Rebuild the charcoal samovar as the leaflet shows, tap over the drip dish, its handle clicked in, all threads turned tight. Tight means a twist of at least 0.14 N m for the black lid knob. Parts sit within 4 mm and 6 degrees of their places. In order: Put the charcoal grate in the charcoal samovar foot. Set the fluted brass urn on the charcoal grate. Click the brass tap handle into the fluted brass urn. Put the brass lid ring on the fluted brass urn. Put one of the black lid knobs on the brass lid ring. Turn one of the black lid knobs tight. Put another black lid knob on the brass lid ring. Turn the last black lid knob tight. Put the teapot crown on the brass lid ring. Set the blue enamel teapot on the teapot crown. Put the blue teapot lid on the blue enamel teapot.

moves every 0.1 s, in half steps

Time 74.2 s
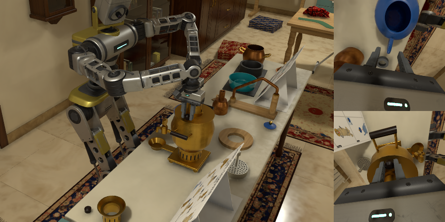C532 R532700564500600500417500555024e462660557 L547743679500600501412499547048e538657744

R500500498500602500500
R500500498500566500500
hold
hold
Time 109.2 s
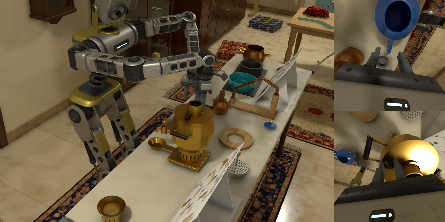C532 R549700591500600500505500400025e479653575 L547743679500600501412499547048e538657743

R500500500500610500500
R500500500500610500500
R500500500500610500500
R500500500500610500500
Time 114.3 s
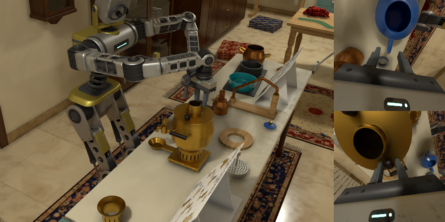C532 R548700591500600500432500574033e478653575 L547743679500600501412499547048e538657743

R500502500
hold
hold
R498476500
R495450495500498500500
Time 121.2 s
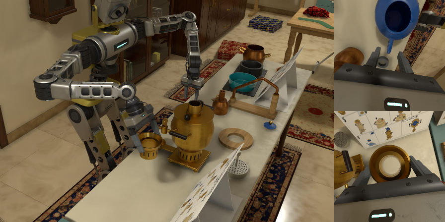C532 R499703525542587474448500415099e404659542 L547743679500600501412499547048e538656743

R565434568500476500500
R567434569500478498500
R568436567500478498500
R567440569500478500500
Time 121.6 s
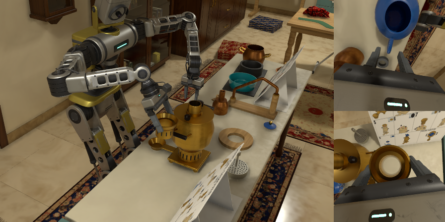C532 R513690539546587482463500407099e417654541 L547743679500600501412499547048e538657743

R569440571498480500500
R569442571499478498500
R568444573500476498500e571466520
R567448577500472498500
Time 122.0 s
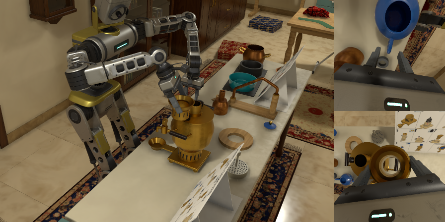C532 R528677555549587490479500402099e433647544 L547743679500600501412499547048e538657743

R565458586500464498500
R558470591500458498500
R543486583500456500500
R528500569498460500500
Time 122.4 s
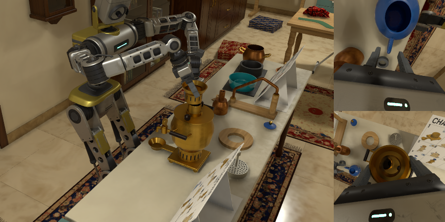C532 R540671573550587504509500400099e447644550 L547743679500600501412499547048e538657743

R515504539500476498500
hold
hold
R498498500500500500500
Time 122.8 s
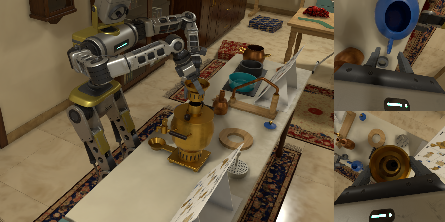C532 R542672578550586510519500402099e449645551 L547743679500600501412499547048e538657743

R500502500
R500518498500500502500
R499534496501500502500
R499536498501500502500
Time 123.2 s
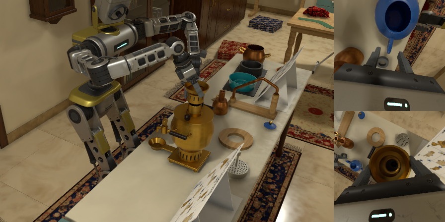C532 R542674578549587510519500402099e449647550 L547743679500600501412499547048e538657743

R500530500
R500538500
R500548500
R499540498
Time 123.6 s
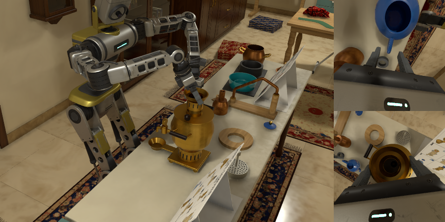C532 R542684577548587510519501402099e449651549 L547743679500600501412499547048e538657743

R500522500
hold
hold
hold
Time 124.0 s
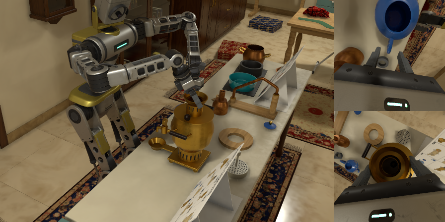C532 R542687577549587510519501402099e448652549 L547743679500600501412499547048e538657743

R500504500500500502511
hold
R500502500
hold
hold
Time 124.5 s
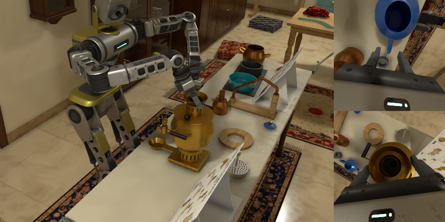C532 R542687577548587510519501402110e449652549 L547743679500600501412499547048e538657743

hold
R496482499 L501520502498500500481
R490464498 L501542502
R486450497e488474499 L501554502
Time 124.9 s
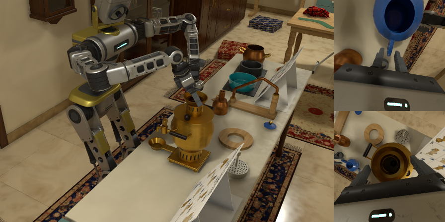C532 R541684577548587510519501402110e448651549 L547748680500600500412500547029e539659743

R484444496e489468501 L502554500
R477434484 L500542500e501530494
R468426471500502502500 L500526500499500498471e500524500
R461424459500506502500 L500512500e497516503
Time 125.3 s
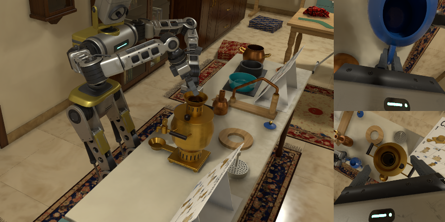C532 R535668573548587509518500402110e444644549 L547756680501600500412501547012e539664741

R458426454500510502500 L500506500500500500500e500506500
R458426454500512500500 Le500504500
R456428460500512500500
R462436470500508498500
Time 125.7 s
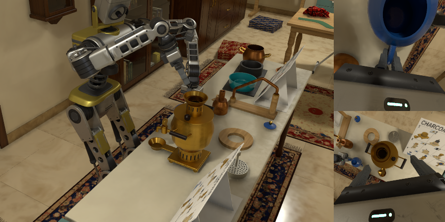C532 R526652564549587505510500400110e438638548 L547756680500600499412500547012e539665742

R470454478500506498500
R484476488
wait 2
R502500499
hold
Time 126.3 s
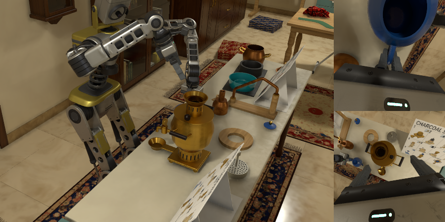C532 R523647562549587504508501400110e435636547 L547756680500600499412500547012e539665742

L500488498
L501460496500504500500
L507424487498518500500
Re500500500 L513400481498534501500e496456509
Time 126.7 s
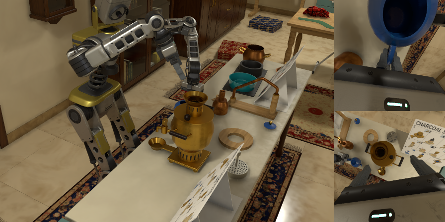C532 R523647562549587504508501400110e435636548 L548749679500600500415500552012e539662743

L519390474498546501500e498452500
L522390469500554502500
L522390470500556500500
L519390472500554498500
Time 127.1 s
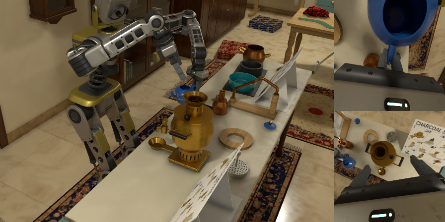C532 R523647562549587504508501400110e435636547 L551728674500600500436500577012e539652742

L517390473500552498500
L517390475500550498500e499456481
L517390475500548498500e497454479
L517390473500546498500
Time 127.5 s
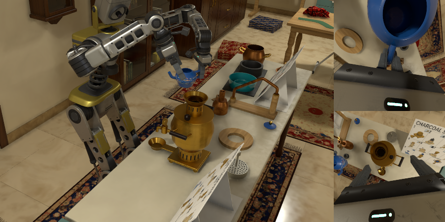C532 R523647562549587504508501400110e435636548 L556702668502600500475500597012e538643738

L520390470500546500500
L522392469500546502500
L522404470500542502500
L517422475500534502500
